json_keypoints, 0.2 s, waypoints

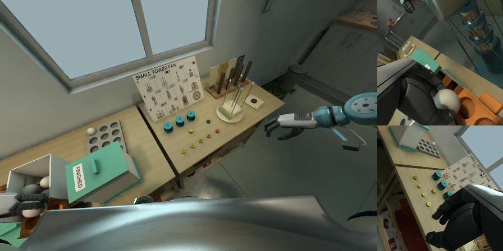R 340 -353 253, 3 2 -100, 51 86 3, 25, tips 15 27 125, 21 67 125, 5 67 125. L 149 479 211, 1 0 -100, -32 95 0, 33, tips 15 -21 124, 21 -70 126, 4 -69 125. Base. Head -3 55. Camera 109 -4 675, 57 -3 -82, -5 -100 0
{"right": {"points": [337.0, -355.8, 372.8, 328.8, -372.6, 252.1, 351.7, -333.6, 253.6], "thumb": [14.7, 26.6, 124.7], "index": [20.9, 66.6, 125.3], "middle": [4.5, 67.3, 124.9]}, "left": {"points": [148.4, 478.4, 331.0, 140.8, 504.0, 211.0, 157.9, 453.5, 211.0], "thumb": [15.0, -21.1, 124.5], "index": [21.2, -70.3, 125.9], "middle": [4.3, -68.7, 125.1]}, "base": [0.0, 0.0, 0.000], "head": [-0.054, 0.958]}

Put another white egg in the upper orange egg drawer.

{"right": {"points": [337.2, -355.7, 372.8, 328.9, -372.7, 252.1, 351.9, -333.4, 253.6], "thumb": [14.8, 26.4, 123.9], "index": [20.8, 66.7, 125.2], "middle": [4.6, 67.3, 124.9]}, "left": {"points": [142.9, 476.6, 308.0, 137.0, 495.5, 188.0, 149.3, 458.6, 187.9], "thumb": [15.7, -32.9, 122.5], "index": [21.1, -61.4, 124.0], "middle": [4.5, -66.4, 124.3]}, "base": [-0.2, 0.2, 0.000]}
